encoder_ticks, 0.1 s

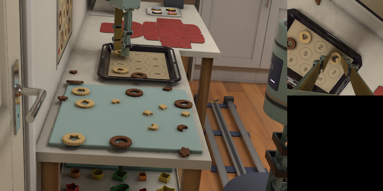R joints 13 45 116 1 18 -41, 699 -158 842, 0 0 -100, 46 -89 0, 55. Torso joints 160. Camera 685 1638 1399, -4 -92 -39, -100 2 7
2200,2565,3368,2054,2258,1577,55,160

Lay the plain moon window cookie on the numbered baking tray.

2200,2573,3368,2052,2251,1578,53,160
